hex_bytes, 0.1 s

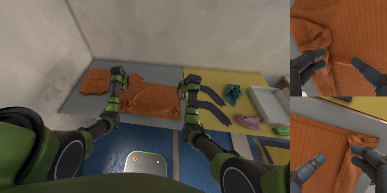R 299 735 493, -3 98 -19, 22 -18 -96, 44, tips 0 -31 146, 12 30 147, -12 30 147. L -173 733 567, -3 98 -19, 39 19 90, 44, tips 0 31 146, 12 -30 147, -12 -30 147. Base. Head 8 56. Camera 853, 0 83 56, 100 0 0

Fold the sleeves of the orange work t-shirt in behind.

80580480180F7FE7FEA628008008008008008008008008007FE7FA7FA7EE7F3803A71800800800800800800800800800800800800800800
